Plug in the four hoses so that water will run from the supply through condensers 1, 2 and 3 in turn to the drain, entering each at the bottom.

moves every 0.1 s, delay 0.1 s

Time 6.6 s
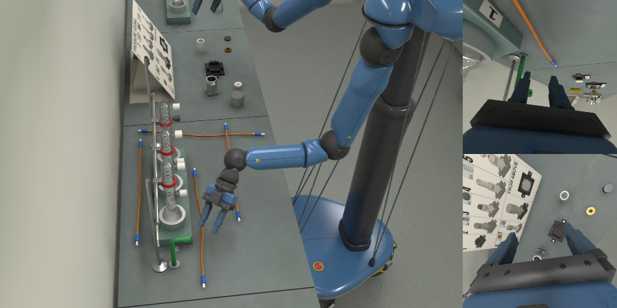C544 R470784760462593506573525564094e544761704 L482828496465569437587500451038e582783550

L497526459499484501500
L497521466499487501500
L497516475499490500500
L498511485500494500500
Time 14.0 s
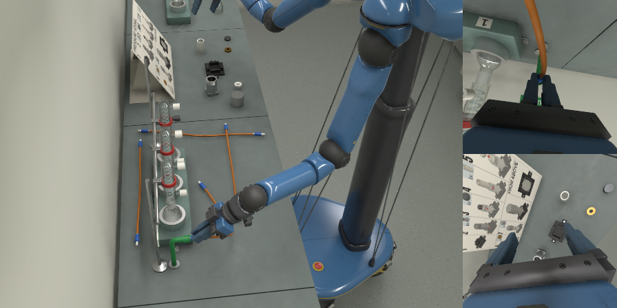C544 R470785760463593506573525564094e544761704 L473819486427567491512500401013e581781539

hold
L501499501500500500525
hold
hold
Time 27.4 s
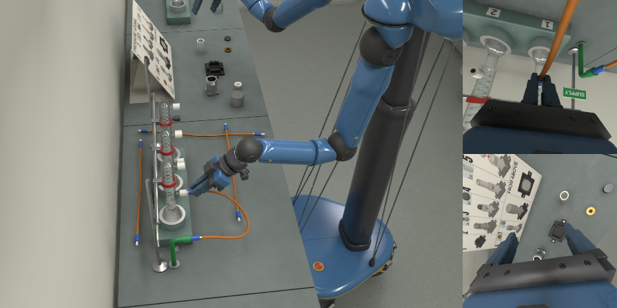C544 R470785760463593506573525564094e544761704 L471807521428569491512500401013e588784550

L492498498499500503500
L489498498499499504500
L485498497
L480497497500500504500
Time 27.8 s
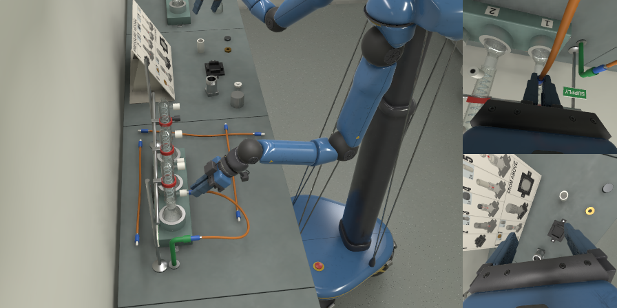C544 R471784760462592506572526564094e544761704 L471807521427567491512500401013e588783549

L476497496500500505500
L476497496
L481498497
L492499498499500502500
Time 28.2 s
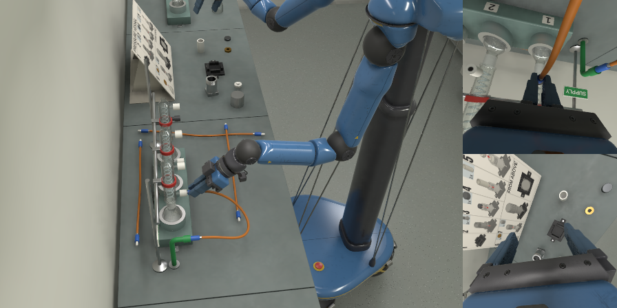C544 R472784760462592506572526564094e544761704 L469807521426567491512500401013e586783549

L502499500500500499500
L503499501500500498500
hold
L502499501
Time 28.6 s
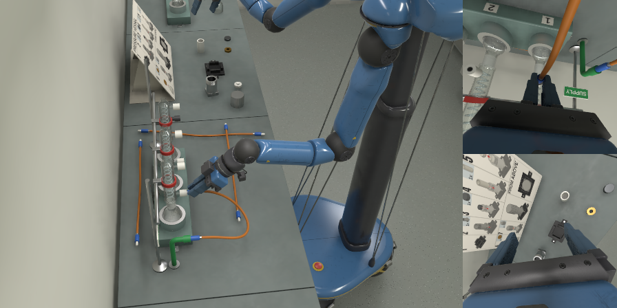C544 R470785760463593506573525564094e544761704 L469807521428568491512500401013e587783549

hold
L502499501500500501500
L501499501500500502500
L499499500500500503500
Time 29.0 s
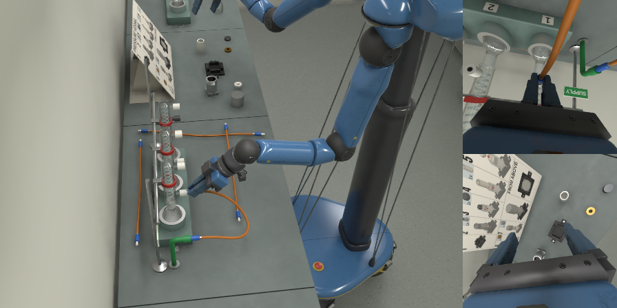C544 R470785760463593506573525564094e544761704 L469807521427567491512500401013e587783549

L496499500500500503500
L492499499499500503500
L489498499499500504500
L486498498
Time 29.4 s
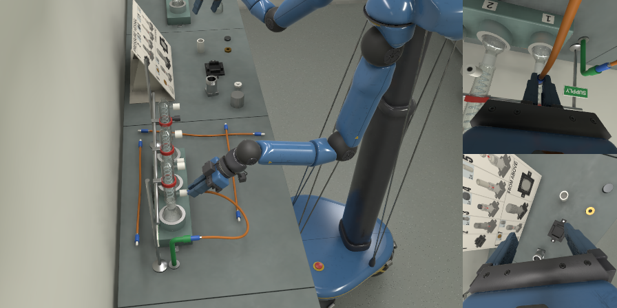C544 R471784760462592506572526564094e544761704 L469807521425565490512500401013e587783549

L482498497500500504500
L479498497
L479498497499500505500
L482498497499500504500
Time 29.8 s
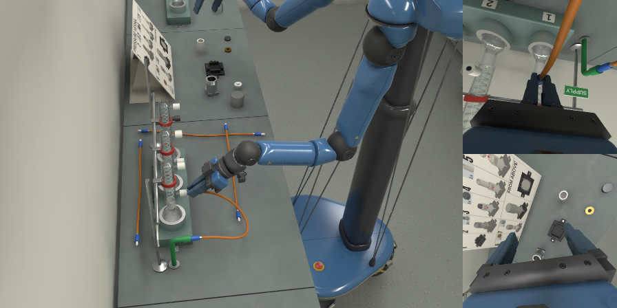C544 R472784760462592506572526564094e544761704 L468807520424565491512500401013e586783549

L492498498499500501500
L501497500500500499500
L503497501500500499500
hold
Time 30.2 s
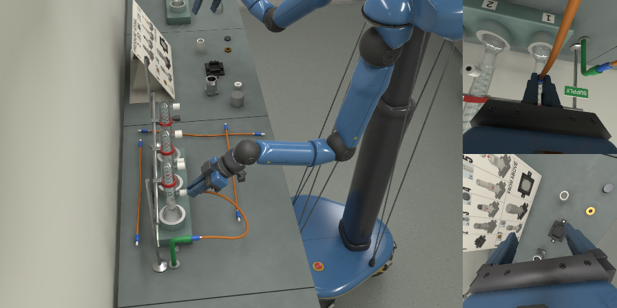C544 R470785760463593506573525564094e544761704 L468807520426566491512500401013e587783549

hold
hold
L501498501500501501525
hold
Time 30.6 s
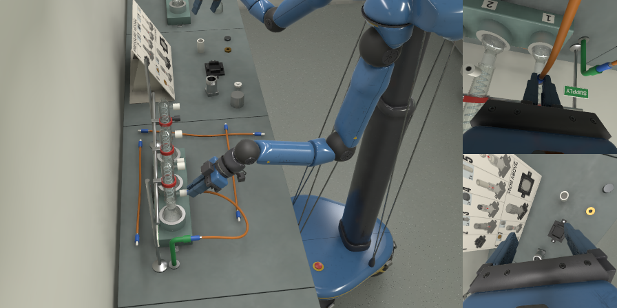C544 R470784760463593506573525564094e544761704 L468807521426566491512500401013e587783549

L502498501500500500500
hold
hold
L502499500
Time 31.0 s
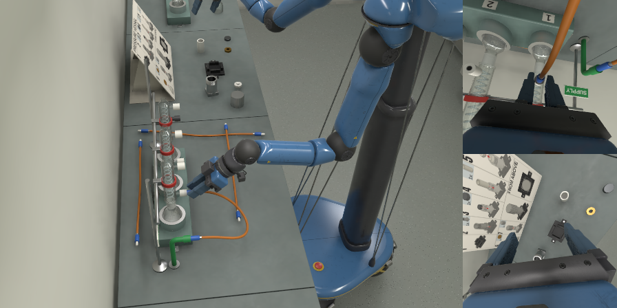C544 R470785760463593506573525564094e544761704 L468807521426566491512500401031e587783549

hold
hold
L501499501
L510494504500503500500
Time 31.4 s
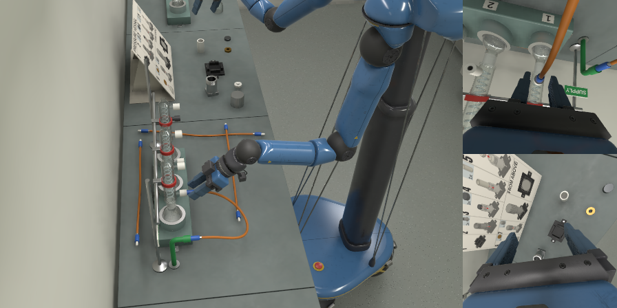C544 R470785760463593506573525564094e544761704 L469807521426566491512500401038e587783549

L521489509500507500500
L528487521500512500500
L529489534500516499500
L523496544500517499500
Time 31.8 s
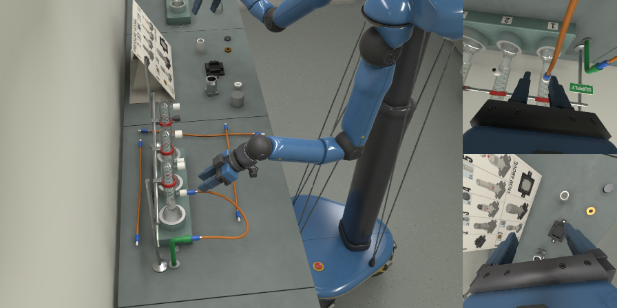C544 R470784760462593506573525564094e544761704 L480802530426567503495500400038e596784552

L516503550500518499500
L512509553500518499500
L509513553500518499500
L507515552500518499500
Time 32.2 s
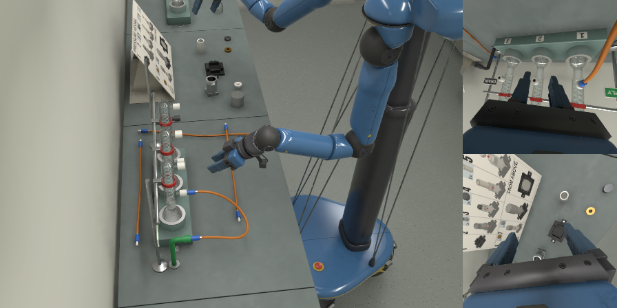C544 R470785760463593506573525564094e544761704 L485804550429568520472499404038e602785554

L507517551500518499500
L506519551500517499500
L505520551500517499500
L504520551500517499500
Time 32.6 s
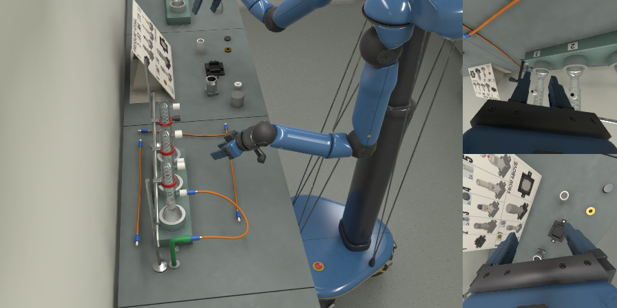C544 R470784760462593506573525564094e544761704 L489813576439569540445499417038e603785554

L504521549499517500500
L505521549499517500500
L505520550500517499500
L506519550500517499500
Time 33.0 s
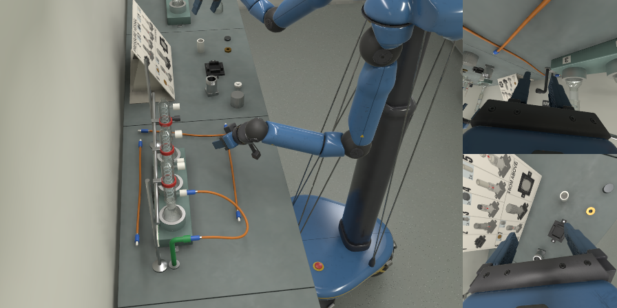C544 R470785760463593506573525564094e544761704 L490821595450570551427499431038e600785554

L506519549499517499500
L506519549499517499500
L506519549500517500500
L506520549500517500500
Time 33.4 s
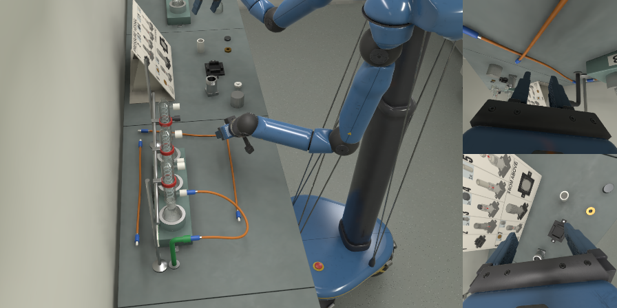C544 R470784760463593506573525564094e544761704 L493830617466571562412499452038e591784556

L506521546499517499500
L504518537499515499500
L503514526499511500500
L502509515500507500500
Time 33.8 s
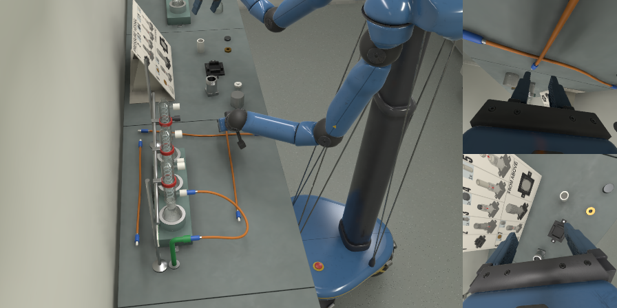C544 R470785760463593506573525564094e544761704 L496839635482572567403499475038e579781563

L501505508500504500500
L500503503
L500501501
hold
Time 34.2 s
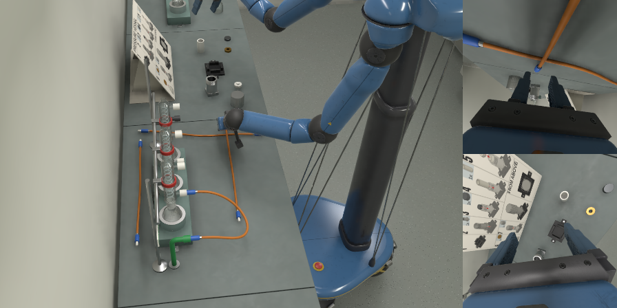C544 R470784760462593506573525564094e544761704 L496841639485572568402499480038e575780566

hold
hold
L499511511499501499500
L499520521
L499519519499501499500
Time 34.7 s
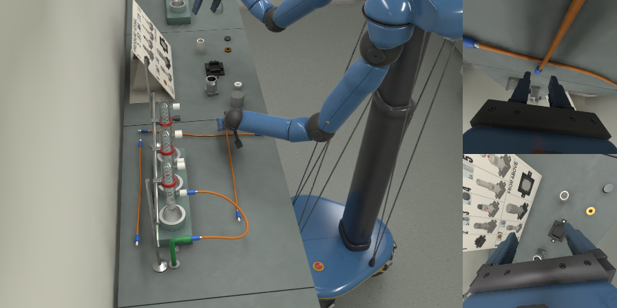C544 R470784760462593506573525564094e544761704 L496846643487573567402500481038e571778569

L499513511
L500506505
hold
hold
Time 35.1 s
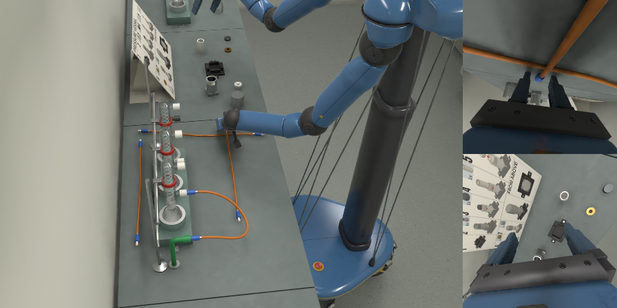C544 R470785760463593506573525564094e544761704 L495849647487573567402500481038e568777571

hold
L500500500500500500462
hold
hold
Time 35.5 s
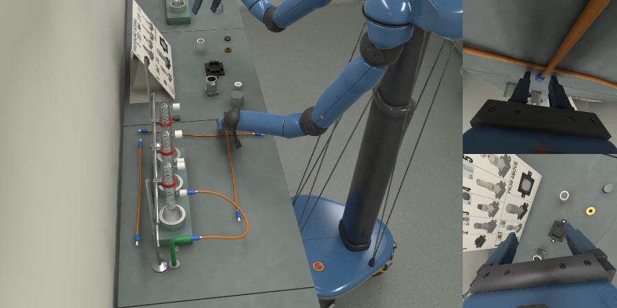C544 R470784760462593506573525564094e544761704 L496849647487573567402500481038e568777571

hold
hold
hold
L500498499500499500500
